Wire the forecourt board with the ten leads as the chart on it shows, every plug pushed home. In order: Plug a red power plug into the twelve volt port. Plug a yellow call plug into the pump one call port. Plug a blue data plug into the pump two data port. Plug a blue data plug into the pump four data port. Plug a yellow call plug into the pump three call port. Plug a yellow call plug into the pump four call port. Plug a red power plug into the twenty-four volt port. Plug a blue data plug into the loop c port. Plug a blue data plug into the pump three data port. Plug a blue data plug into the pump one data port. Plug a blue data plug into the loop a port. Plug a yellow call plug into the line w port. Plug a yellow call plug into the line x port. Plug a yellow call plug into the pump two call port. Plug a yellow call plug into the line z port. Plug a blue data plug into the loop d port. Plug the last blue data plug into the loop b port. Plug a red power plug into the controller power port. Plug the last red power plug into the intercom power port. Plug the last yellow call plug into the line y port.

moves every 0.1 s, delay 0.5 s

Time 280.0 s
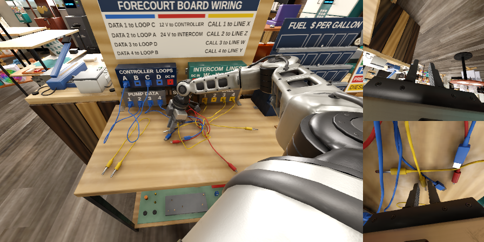C544 R486617358467593488533500406022e566540336 L370562256459576550423500436027e390535158 E460543

hold
R500500500500500500479
hold
hold
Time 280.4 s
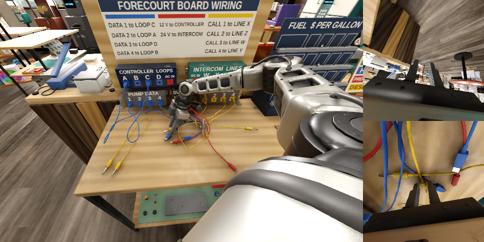C544 R488617359466593488533500406022e567540335 L370562256459576550423500436027e390535158 E460543

hold
hold
hold
R500499500
R501497501
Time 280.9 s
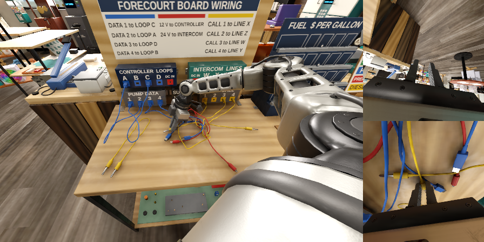C544 R488617359466593488533500406013e567540335 L370562256459576550423500436027e390535158 E460543

R502491502
R505485503500501501500
R508479504500504501500
R511474505500507501500
R512472506500512501500
R513472506500516501500
R514473506499517500500
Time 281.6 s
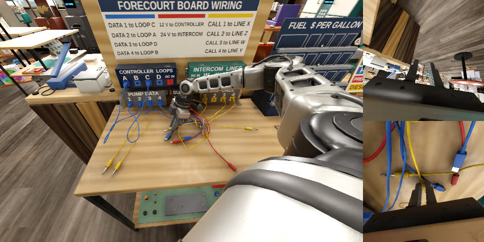C544 R489616359466593488533500406012e568540335 L370562256459576550423500436027e390535158 E460543

R514473506499518500500
R514473506500518501500
R514473506500518501500
R514474506500518501500
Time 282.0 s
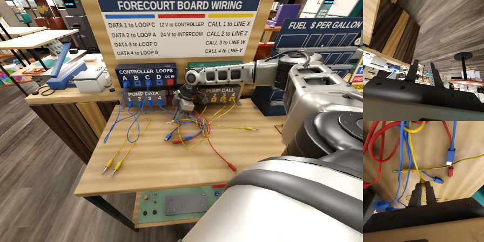C544 R492607361464593491525500403012e574537332 L370562256459576550423500436027e390535158 E460543

R514476506500518500500
R514478507500518500500
R514482507500518500500
R513484508500518501500
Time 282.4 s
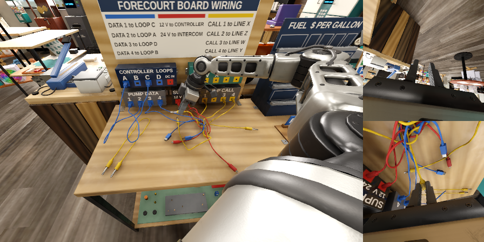C544 R498595364462593500499500400012e582534328 L370562256459576550423500436027e390535158 E460543

R513485508500519501500
R513485507500518500500
R514484508501518500500
R514485508501518500500
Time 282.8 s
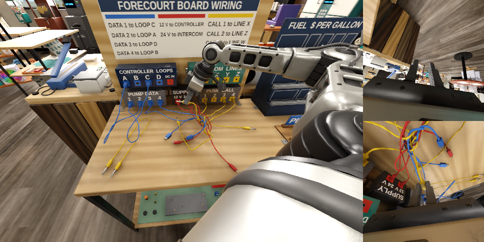C544 R506582367463592512468500405012e588533324 L370562256459576550423500436027e390535158 E460543

R514485507500518500500
R514485507500518500500
R513485508500519500500
R513485508500519500500
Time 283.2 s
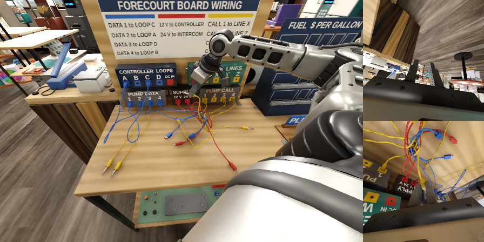C544 R511576370467592522443500418012e591532321 L370562256459576550423500436027e390535158 E460543

R514485508501518500500
R514485508501518500500
R514486509500518500500
R514487511500518500500
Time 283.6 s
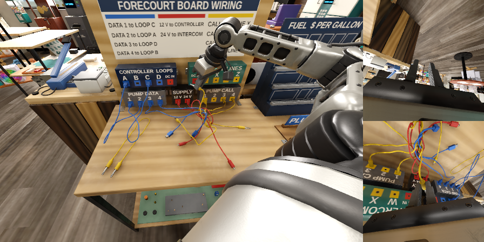C544 R518569374474591531423500436012e592532320 L370562256459576550423500436027e390535158 E460543

R514489512501517500500
R512491513501514500500
R509493513501511500500
R506496511500507500500
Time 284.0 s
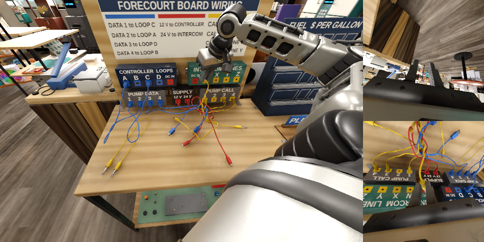C544 R523563377482591537410500457012e592531320 L370562256459576550423500436027e390535158 E460543

R502499509500504500500
R500500506
hold
hold
